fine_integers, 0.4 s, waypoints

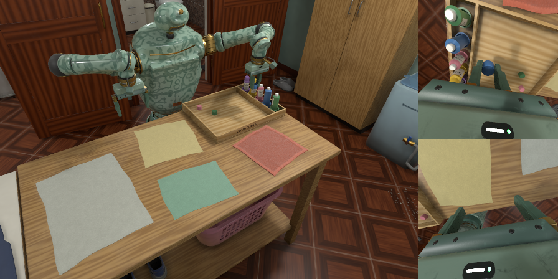R 436 -325 180, -1 0 -100, 0 -100 0, 110. L 523 263 161, 0 0 -100, 1 -100 0, 26. Base. Camera 1393 -556 795, -65 41 -64, 53 85 0
43610,-32457,18023,-31376,-8,157,11000,52342,26336,16058,31383,100,67,2594,0,0,0

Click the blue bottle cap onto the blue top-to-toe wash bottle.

43608,-32464,18023,-31383,-8,157,11000,53242,32733,16107,31434,112,84,0,23,-26,1
